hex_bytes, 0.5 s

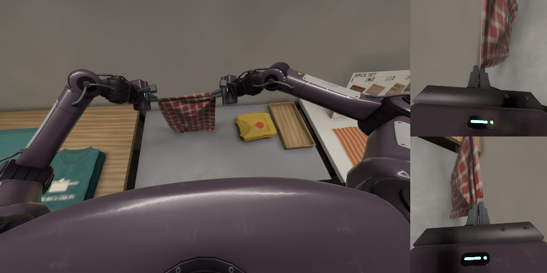R 42 480 478, -62 67 41, -9 -58 81, 3. L -233 477 449, 21 79 58, 8 58 -81, 2. Base. Head -6 62. Camera 1614, 0 88 47, 100 0 0

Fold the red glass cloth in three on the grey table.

83B5307B489E7FA888F4581DAC97A473A7F57C0FFF800800800800800
